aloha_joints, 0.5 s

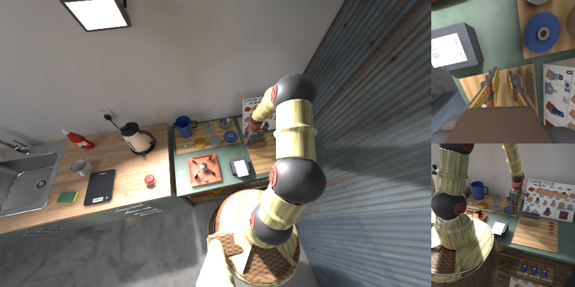R joints 12 23 41 90 1 26 -99, 547 -109 989, -1 0 -100, 100 -7 -1, 20. Torso joints 424. Base. Camera 46 183 1899, 50 -6 -87, -11 -99 0
[0.213, 0.402, 0.712, 1.573, 0.010, 0.457, -1.724, 0.15, 0.424, 0.000, 0.000, 0.000]

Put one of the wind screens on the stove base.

[0.381, 0.517, 0.671, 1.446, -0.002, 0.502, -2.040, 0.15, 0.424, 0.000, 0.000, 0.000]
